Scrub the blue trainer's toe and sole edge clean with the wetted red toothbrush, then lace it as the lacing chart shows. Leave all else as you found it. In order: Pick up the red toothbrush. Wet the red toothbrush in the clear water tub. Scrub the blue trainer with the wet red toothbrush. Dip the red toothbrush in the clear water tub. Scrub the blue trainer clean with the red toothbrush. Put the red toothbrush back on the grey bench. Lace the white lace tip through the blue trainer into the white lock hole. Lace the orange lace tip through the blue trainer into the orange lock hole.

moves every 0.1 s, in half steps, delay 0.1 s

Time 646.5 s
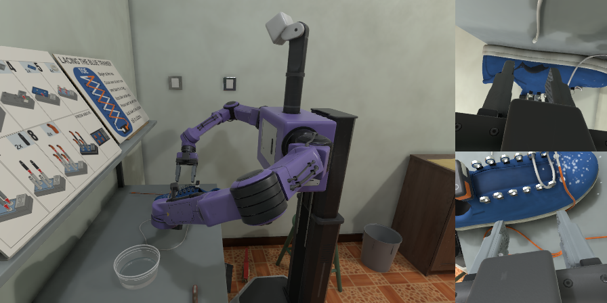C518 R453625498496579439400500506060e506557594 L464633444513557581401500516040e515562354

hold
hold
hold
hold
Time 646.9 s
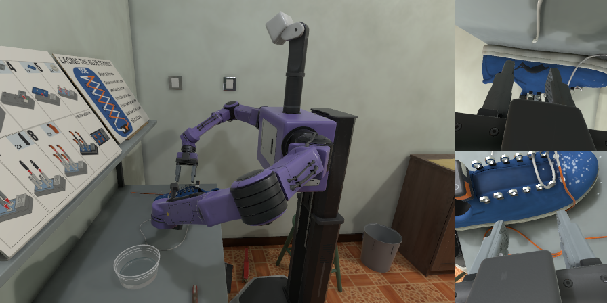C518 R453625498496579439400500506060e506557594 L464633444513557581401500516040e515562354

hold
L502518520509502499474
L505534538518504497500
L508546549521506495500
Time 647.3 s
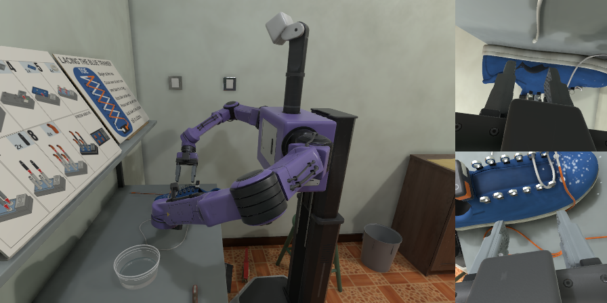C518 R453625498496579439400500506060e506557594 L464634444514556581401500516022e514563354

L504542544519504496500
L503534532513502498500
L504526519
L503520510503500500500
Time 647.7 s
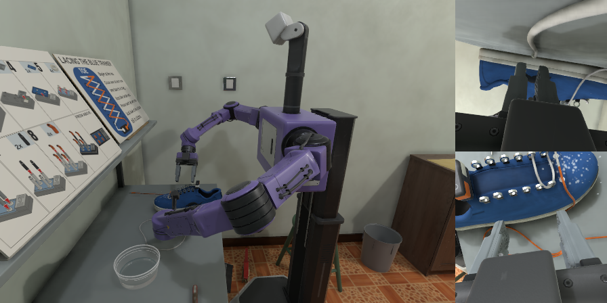C518 R452625498496579439400500506060e506557594 L465641452518547587402501520014e510571359

L502514506
L500510503
hold
L500502500
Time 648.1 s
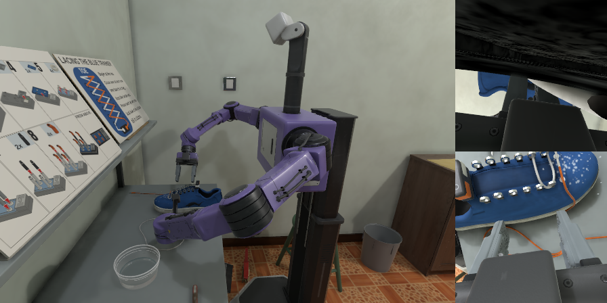C518 R453625498496579439400500506060e506557594 L465644453518545587402500520014e509573360

hold
L500502500500500500486
hold
hold
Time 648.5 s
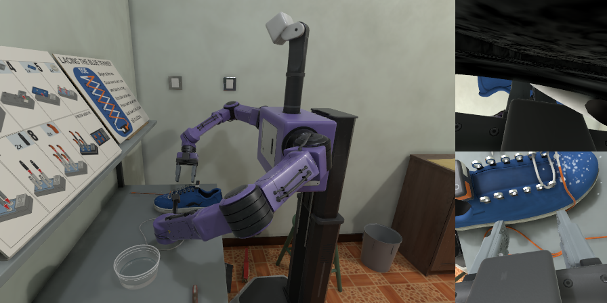C518 R453625498496579439400500506060e506557594 L465644453518545587402500520005e509574360

hold
L500502500497500500500
L500502500490500503500
L501502502482500503500
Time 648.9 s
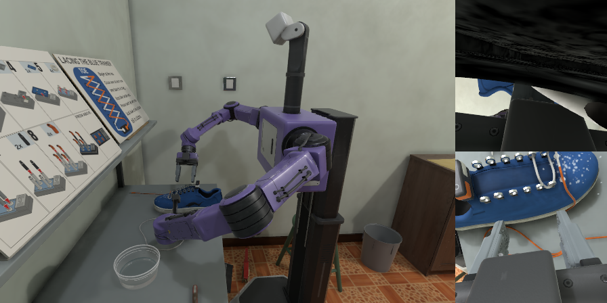C518 R453625498496579439400500506060e506557594 L465644453518545587402500520004e509574360

L501504502484500504500
hold
L500504500
hold
